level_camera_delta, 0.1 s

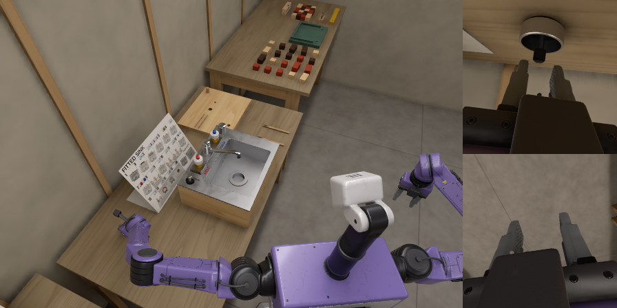R 661 994 628, 0 100 0, -85 0 52, 50. L -483 1255 661, -55 71 44, -62 0 -79, 31. Base. Camera 1323, 0 76 65, 100 0 0

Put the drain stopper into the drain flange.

R500500500 L502521502500500500500 B500500500
